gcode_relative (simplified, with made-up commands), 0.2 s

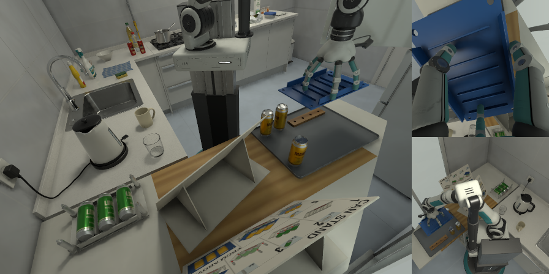R 234 516 274, -1 0 -100, 84 -54 -1, 147, tips 0 -81 150, 84 -27 147, 53 71 147, -43 60 150, -87 -28 146. Camera 942 301 637, -69 -28 -67, -26 96 -13

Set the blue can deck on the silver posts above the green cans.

G91 G1 X18.6 Y-40.3 Z20.3 A-0.2 B-0.4 C0.5 S131.6
